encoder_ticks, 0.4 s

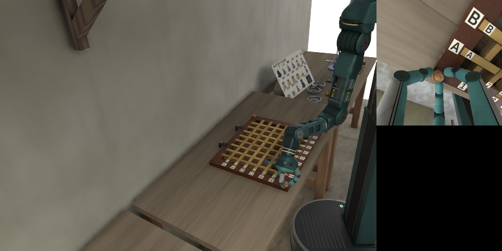R joints -37 4 95 17 -62 154, 374 254 42, 0 1 -100, -51 -86 -1, 28, tips 0 -23 151, 18 10 151, -20 11 151. Torso joints 810. Base. Camera 584 1371 1072, 16 -84 -52, -99 -11 -12
1631,2088,3132,2238,1347,3804,28,0,-23,151,18,10,151,-20,11,151,810,0,0,2048

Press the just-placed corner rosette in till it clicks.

1631,2089,3139,2237,1340,3807,29,0,-23,152,18,10,152,-20,11,152,810,0,0,2048
